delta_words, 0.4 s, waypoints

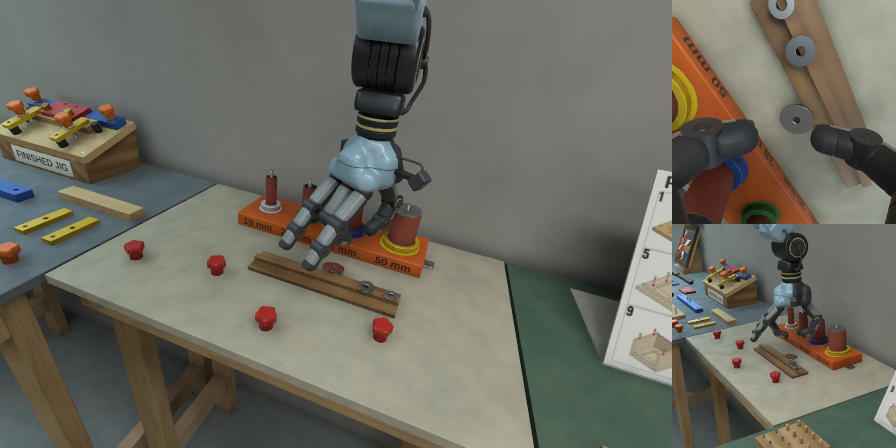R 73 296 488, 1 100 0, -77 0 -64, 37, tips 0 -31 158, 30 124 157, 0 30 160, -30 125 157. Camera 384, 6 49 87, 99 -12 0

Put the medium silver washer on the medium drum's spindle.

R right 18 down 28 near 47 ccw 11 open 4t500498500i500500500m500501500r500500500
